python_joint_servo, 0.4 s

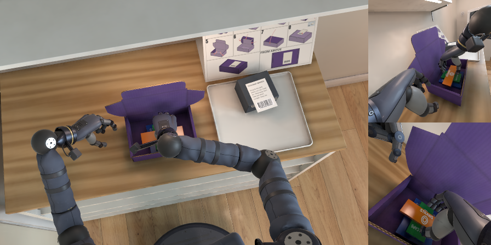R joints 52 12 -63 99 18 -96 66, 546 13 865, 0 0 -100, 100 -4 0, 53, tips 15 13 124, 21 81 125, 4 81 125, -13 81 122, -28 84 109. L joints 35 21 -2 89 70 -96 -20, 556 183 932, -19 -40 -90, -68 71 -17, 29, tips 15 -17 125, 15 -77 125, 6 -44 74, -10 -40 66, -21 -39 59. Torso joints 665. Base. Camera 152 39 2115, 31 -9 -95, -25 -97 1
right.servo_j([0.901, 0.201, -1.104, 1.722, 0.308, -1.678, 1.151])
right.gripper.move(0.053)
right.move_thumb(0.015, 0.013, 0.124)
right.move_index(0.021, 0.081, 0.125)
right.move_middle(0.004, 0.081, 0.125)
right.move_ring(-0.013, 0.081, 0.122)
right.move_little(-0.028, 0.084, 0.109)
left.servo_j([0.615, 0.375, -0.035, 1.562, 1.229, -1.673, -0.353])
left.gripper.move(0.029)
left.move_thumb(0.015, -0.017, 0.125)
left.move_index(0.015, -0.077, 0.125)
left.move_middle(0.006, -0.044, 0.074)
left.move_ring(-0.010, -0.040, 0.066)
left.move_little(-0.021, -0.039, 0.059)
torso.move(0.665)
base.move(0.000, 0.000, 0.000)

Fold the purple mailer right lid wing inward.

right.servo_j([0.957, 0.281, -1.051, 1.850, 0.416, -1.694, 1.057])
right.gripper.move(0.054)
right.move_thumb(0.015, 0.012, 0.124)
right.move_little(-0.028, 0.083, 0.109)
left.servo_j([0.616, 0.375, -0.036, 1.562, 1.229, -1.674, -0.352])
left.gripper.move(0.028)
left.move_thumb(0.015, -0.016, 0.125)
left.move_index(0.015, -0.076, 0.125)
